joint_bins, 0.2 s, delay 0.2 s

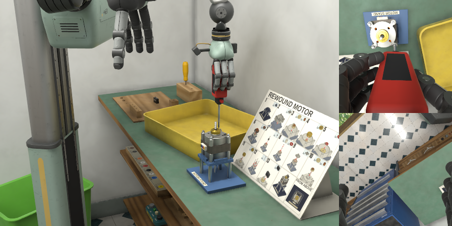R joints 8 133 -14 105 -73 40 13, 362 -560 1349, 0 0 -100, 0 100 0, 126, tips 0 -75 145, 23 74 147, 0 74 147, -23 74 147. L joints 104 13 -110 100 -71 11 110, 485 23 1128, -2 0 -100, -41 91 1, 35, tips 0 27 145, 23 -24 146, 0 -26 146, -23 -23 146. Torso joints 935. Base. Camera 628 -1426 1528, -20 92 -32, 98 20 -3

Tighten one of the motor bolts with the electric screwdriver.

128 128 128 128 128 128 128 255 128 128 128 128 128 128 128 128 128 128 128 128 128 128 128 128 128 129 126 42 128 128 128 128 128 128 128 128 128 128 128 128 128 128 128 128
